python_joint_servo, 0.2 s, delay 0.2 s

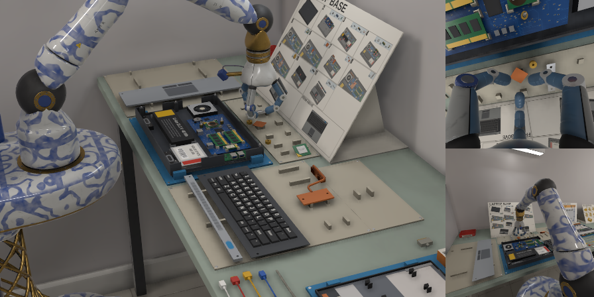R joints -1 38 -5 84 4 59 -51, 589 -19 28, 0 1 -100, 69 72 0, 32, tips 0 -25 132, 21 12 132, -21 12 132. Torso joints 448. Base. Camera -65 -1623 832, 29 84 -46, 94 -34 -3
arm.servo_j([-0.016, 0.661, -0.082, 1.461, 0.066, 1.025, -0.888])
arm.gripper.move(0.032)
arm.move_thumb(0.000, -0.025, 0.132)
arm.move_index(0.021, 0.012, 0.132)
arm.move_middle(-0.021, 0.012, 0.132)
torso.move(0.448)
base.move(0.000, 0.000, 0.000)

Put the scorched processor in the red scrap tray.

arm.servo_j([0.027, 0.428, 0.039, 1.801, -0.017, 0.922, -1.300])
arm.gripper.move(0.022)
arm.move_thumb(0.000, -0.024, 0.132)
arm.move_index(0.019, 0.011, 0.132)
arm.move_middle(-0.020, 0.011, 0.132)
